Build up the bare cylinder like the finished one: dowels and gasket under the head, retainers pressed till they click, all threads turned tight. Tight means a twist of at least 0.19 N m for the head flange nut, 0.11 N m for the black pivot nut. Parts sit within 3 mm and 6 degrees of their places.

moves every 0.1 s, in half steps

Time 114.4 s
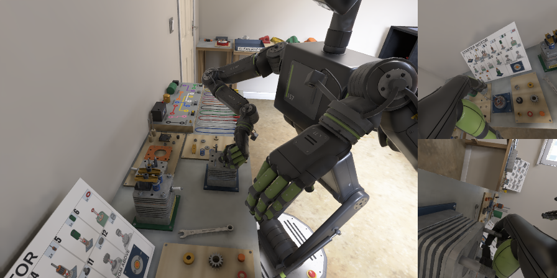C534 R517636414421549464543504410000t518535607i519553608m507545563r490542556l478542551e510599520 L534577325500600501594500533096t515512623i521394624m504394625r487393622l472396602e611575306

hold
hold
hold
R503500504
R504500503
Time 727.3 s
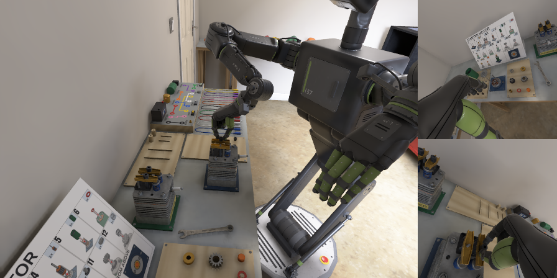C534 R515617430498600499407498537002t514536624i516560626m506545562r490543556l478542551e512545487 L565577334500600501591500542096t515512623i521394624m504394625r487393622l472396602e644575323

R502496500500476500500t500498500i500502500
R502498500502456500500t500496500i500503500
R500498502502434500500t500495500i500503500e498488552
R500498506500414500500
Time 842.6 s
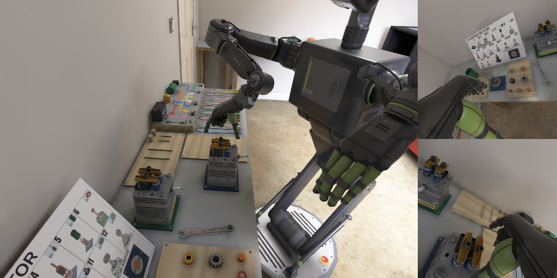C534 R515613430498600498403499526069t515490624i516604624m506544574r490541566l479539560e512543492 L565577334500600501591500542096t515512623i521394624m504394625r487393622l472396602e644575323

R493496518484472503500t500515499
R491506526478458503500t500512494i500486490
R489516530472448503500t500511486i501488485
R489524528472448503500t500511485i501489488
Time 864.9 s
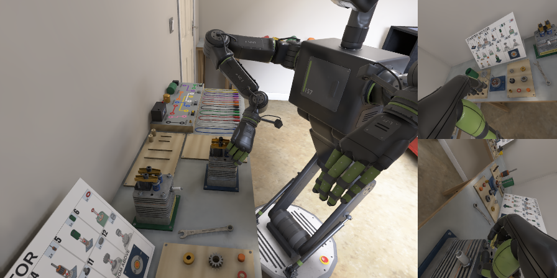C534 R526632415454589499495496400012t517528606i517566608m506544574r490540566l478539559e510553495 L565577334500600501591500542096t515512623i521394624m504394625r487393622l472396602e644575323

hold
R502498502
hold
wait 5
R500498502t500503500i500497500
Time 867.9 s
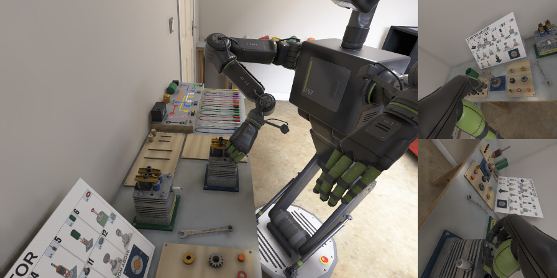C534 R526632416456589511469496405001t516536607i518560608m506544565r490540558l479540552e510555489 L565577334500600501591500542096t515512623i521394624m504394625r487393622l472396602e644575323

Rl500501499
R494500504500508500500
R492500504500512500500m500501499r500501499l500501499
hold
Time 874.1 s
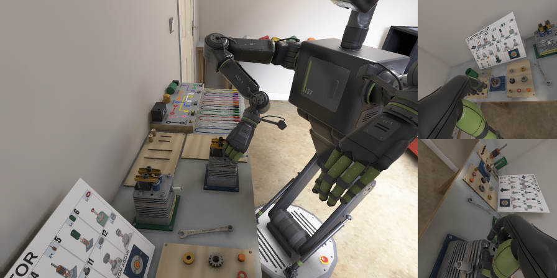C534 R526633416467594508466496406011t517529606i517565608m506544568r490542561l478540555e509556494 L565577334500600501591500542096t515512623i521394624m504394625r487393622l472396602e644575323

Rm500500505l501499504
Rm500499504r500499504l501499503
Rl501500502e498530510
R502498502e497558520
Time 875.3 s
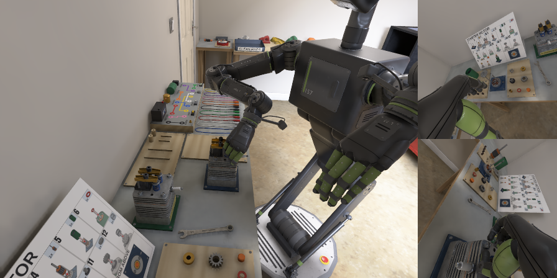C534 R526633415468594508466496406010t517529606i517565608m506543574r490540566l479539560e514591504 L565577334500600501591500542096t515512623i521394624m504394625r487393622l472396602e644575323

R502500502502498502500e532572503
Re536570501
R502498502500500500500e538564499
Re526540499
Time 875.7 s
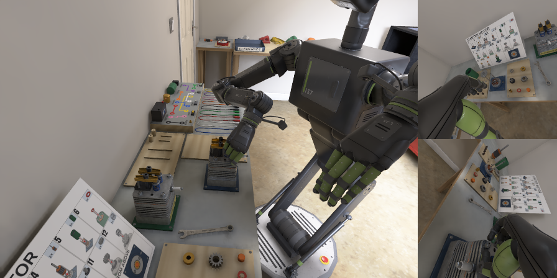C534 R526633416467594508466497406010t517529606i518565608m506543574r490540566l479539560e522606504 L565577334500600501591500542096t515512623i521394624m504394625r487393622l472396602e644575323

hold
hold
R502496502
R502482502
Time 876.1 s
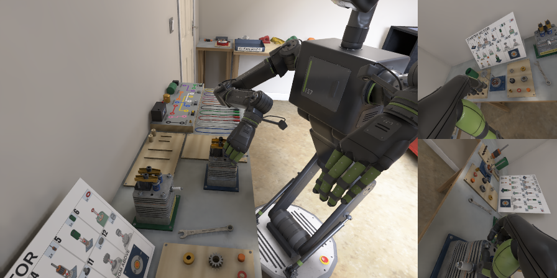C534 R526632416467594508466497406010t517529606i517565608m506543574r490540566l479539560e523608504 L565577334500600501591500542096t515512623i521394624m504394625r487393622l472396602e644575323

R502464502
R500444504
R500434506500494502500
R503446516498470504500
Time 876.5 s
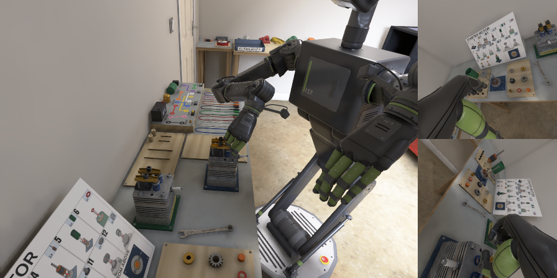C534 R526620416466594506471496404010t517529606i517565608m506543574r490540566l479539560e520603501 L565577334500600501591500542096t515512623i521394624m504394625r487393622l472396602e644575323

R505464528498444504500
R505484536498432504500
R505498538498428504500
R503504536496426504500
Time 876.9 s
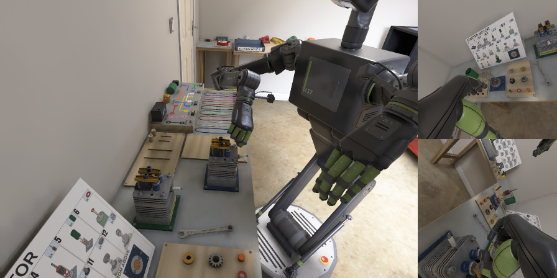C534 R527618422463592487522495403010t517529606i517565608m506543574r490540566l479539560e519596519 L565577335500600501591500542096t515512623i521394624m504394625r487393622l472396602e644575323

R503502534496426504500
R501500534496428504500
R501502534496428504500
R499502534496428504500
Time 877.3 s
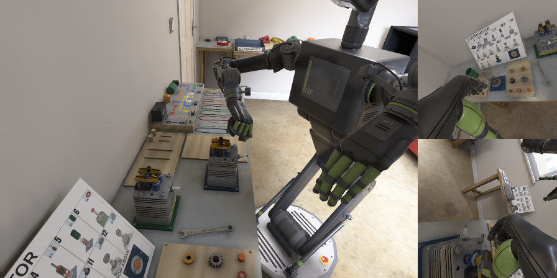C534 R527619429472590467569495428010t517529606i517565608m506543574r490540566l479539560e521589533 L565577334500600501591500542096t515512623i521394624m504394625r487393622l472396602e644575323

R499504532496430506500
R501516528496438504500
R503532522498452502500
R502540512500472502500
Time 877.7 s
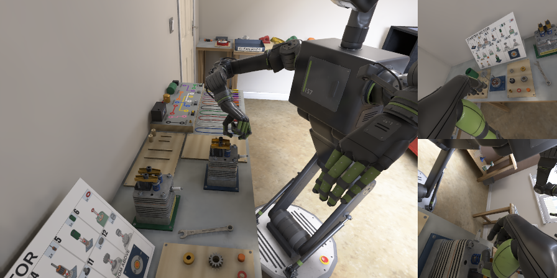C534 R528623433485589456592496461010t517529606i517565608m506543574r490540566l479539560e522590534 L565577334500600501591500542096t515512623i521394624m504394625r487393622l472396602e644575323

R502538506
R502522502
R502506502
hold
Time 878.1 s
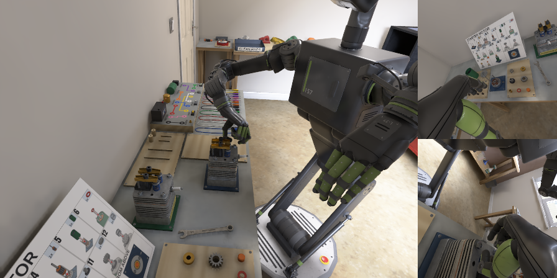C534 R528628433486589456593497463010t517529606i517565608m506543574r490540566l479539560e523592534 L565577335500600501591500542096t515512623i521394624m504394625r487393622l472396602e644575323

hold
R500504502
R500512502500500502500
R502514500
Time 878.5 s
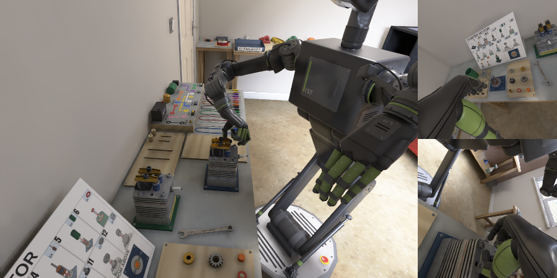C534 R528630433485589457593498463010t517529606i517565608m506543574r490540566l479539560e523593534 L565577334500600501591500542096t515512623i521394624m504394625r487393622l472396602e644575323

R502512500
R500510502
R500510502
hold
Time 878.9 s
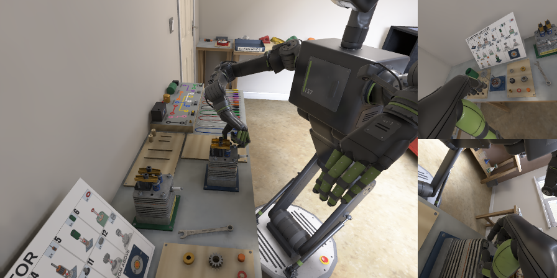C534 R528632433485589457593498463010t517529606i517565608m506543574r490540566l479539560e523594534 L565577334500600501591500542096t515512623i521394624m504394625r487393622l472396602e644575323

hold
hold
Rt500505500i501495500
hold
Ri500495500
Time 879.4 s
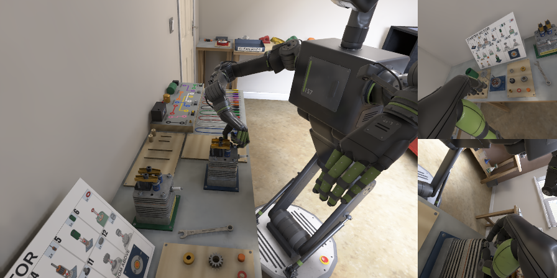C534 R528632433485589457593498463004t517533606i518561608m506543574r490540566l479539560e523594534 L565577334500600501591500542096t515512623i521394624m504394625r487393622l472396602e644575323

R500498502500502500500i500495500
R502498502500514500500t500497500i500495500
R502500502500528500500t501500499i501496498
R500500504500534500500t501510495i502489493m500500497r500500498l500500498
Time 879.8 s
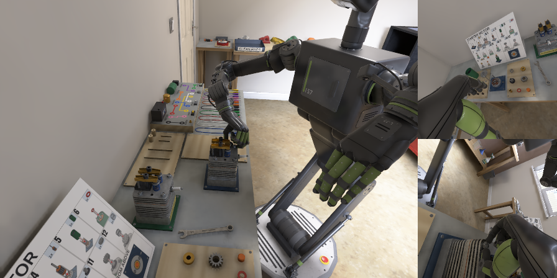C534 R528632433479589459587497450004t518532606i518558608m506543574r490540566l479539560e524594536 L565577334500600501591500542096t515512623i521394624m504394625r487393622l472396602e644575323

R500500506500536502500t502520489i504482487r500500497
R500500504500536502500t503522488i505479485m500500497l500500497
R500500504500536500500i505478484m500500497r500500497
R500500504500536500500t504521487m500500497r500500497l501500498
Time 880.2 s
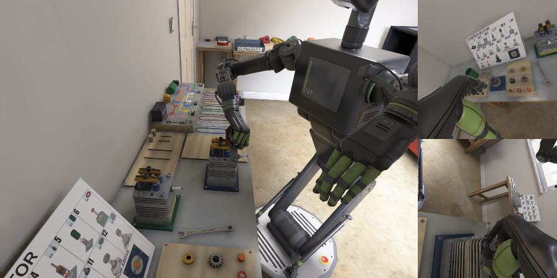C534 R527632433469589466570498429001t517535606i518558609m507543570r491540562l479539556e527593540 L565577334500600501591500542096t515512623i521394624m504394625r487393622l472396602e644575323

R502502504500534500500m500500497l501501498
R502502504500534500500m500500497r500500497l500501498
R502502504500536500500
R502502504500536500500m500500497r499500497l500500498
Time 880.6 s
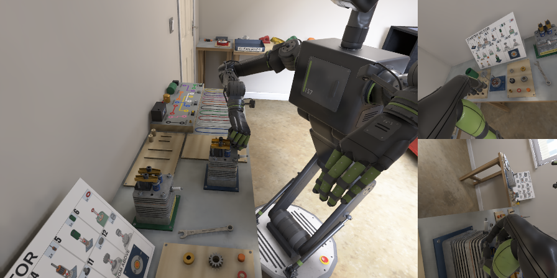C534 R527632434461589475549497413001t517535606i518559609m507543567r491540559l479540554e528595541 L565577334500600501591500542096t515512623i521394624m504394625r487393622l472396602e644575323

R502502504500532500500
R502502504500520500500m500500497r500501498l500501498e502508498
hold
hold
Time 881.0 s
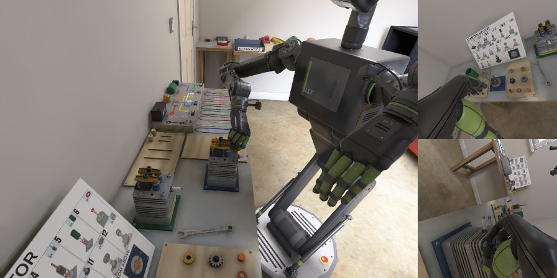C534 R526632434459589479538496408001t518535606i518559609m507544563r490541557l478542552e529597540 L565577334500600501591500542096t515512623i521394624m504394625r487393622l472396602e644575323

Rm500501499r499501499l500501499
Rt502516491i504482488
R504502504t500506498i501493497r500501500
Rt500499500i500501500m500499501r501499501l500499501
Rt500496500i499503500
Rt500494500i499506500
R502502504500500500500i499506499m500500505r500500504l501499503
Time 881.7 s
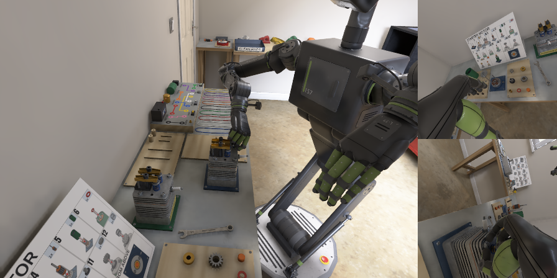C534 R527632434458589480538497408007t517531606i518562608m507543564r491540558l478541553e529597540 L565577335500600501591500542096t515512623i521394624m504394625r487393622l472396602e644575323

Ri500504499m500500506r499499505l501499504
Rm500500506r499499506l501499505
Rm500500506r499500505l501499504
hold
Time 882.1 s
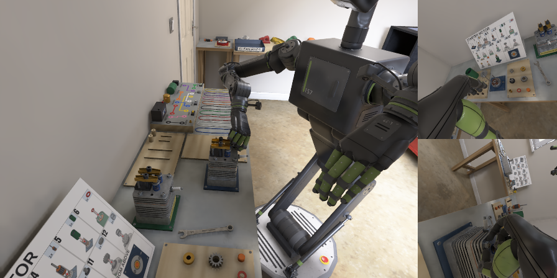C534 R527632435459589480538497408010t517529606i518565607m507543572r490540565l479539558e529597541 L565577335500600501591500542096t515512623i521394624m504394625r487393622l472396602e644575323

Rl500499502
hold
hold
R502498502
Rm500500501
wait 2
R500500500502468500500
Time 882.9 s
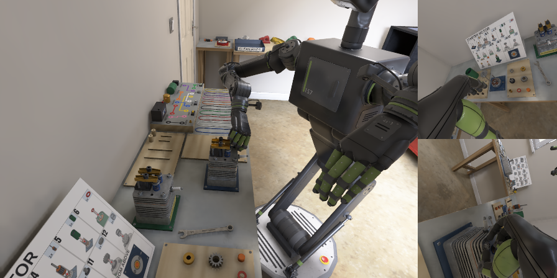C534 R527632434459589480538497408010t517529606i518565608m507543574r490540566l478539560e529597541 L565577334500600501591500542096t515512623i521394624m504394625r487393622l472396602e644575323

R500500500502436500500
R496500502500422500500
R498500502500420500500
R500498502500418500500
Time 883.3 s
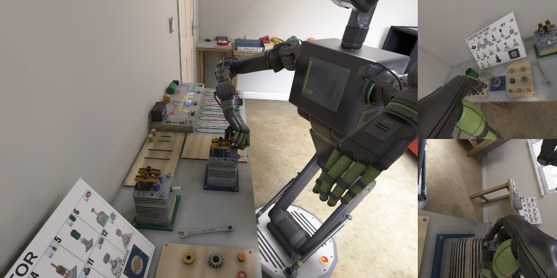C534 R527632433474589463580498440010t517529606i518565607m507543574r490540566l478539560e525591538 L565577334500600501591500542096t515512623i521394624m504394625r487393622l472396602e644575323

R502498502500416498500
R502498502498422498500
R502498500498432500500
R502496500500456500500
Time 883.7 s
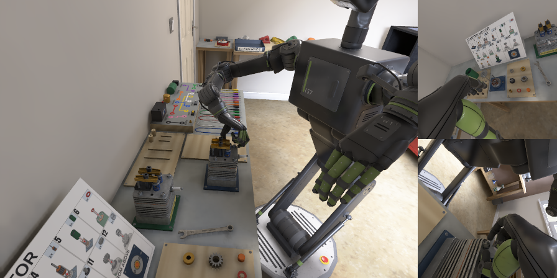C534 R528633433499589454600498492010t517529606i518565608m507543574r490540566l478539560e520593527 L565577334500600501591500542096t515512623i521394624m504394625r487393622l472396602e644575323

R502496502502482500500
hold
R500498502500500502500
Rt501501500i500499500
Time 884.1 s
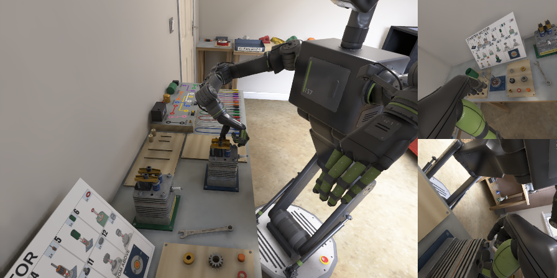C534 R528632433502589454600498501010t517529606i518565608m507543574r490540566l478539560e519593524 L565577335500600501591500542096t515512623i521394624m504394625r487393622l472396602e644575323

Rt500505500i500495500
hold
Ri500495500
R502498504i500495500
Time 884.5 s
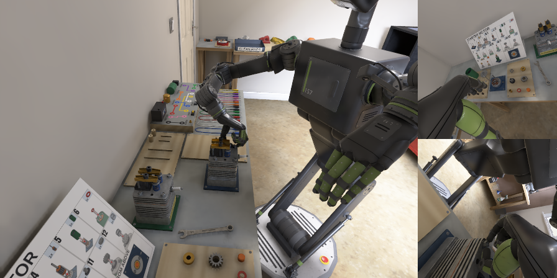C534 R528632433502589454600498500003t517534606i518561608m507543574r490540566l478539560e519593524 L565577334500600501591500542096t515512623i521394624m504394625r487393622l472396602e644575323

R502498504498510500500i500499500
R500500504498526500500t501501499i501496498m500500499
R500500504500536500500t502510494i503489493m500500497r500501498l501501498
R502500502500538500500t503518489i504481487r500500497
